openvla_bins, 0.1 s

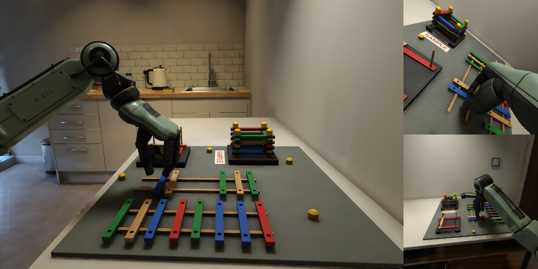R -102 81 585, -8 96 27, 99 11 -9, 8, tips 20 37 149, 21 75 150, 8 53 89, -14 48 80. Base. Camera 284, -2 -96 -26

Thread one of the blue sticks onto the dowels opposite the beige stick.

128 130 129 128 128 128 10 128 130 127 128 126 127 128 128 128 128 128 128 128 128 128
